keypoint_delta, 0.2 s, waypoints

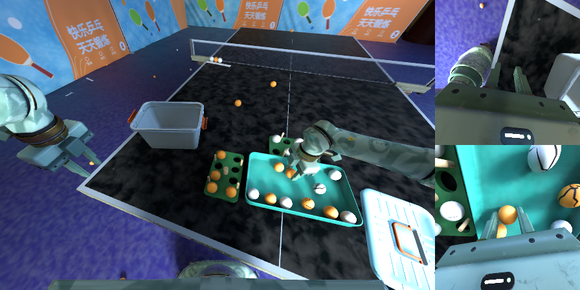R 295 510 286, 0 100 0, 6 0 -100, 39. L -348 341 209, 0 100 0, 22 0 97, 30. Base. Head 0 50. Camera 1301, 0 77 64, 100 0 0

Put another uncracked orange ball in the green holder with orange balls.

R500495500500500495500500504 L500500500 B500500500
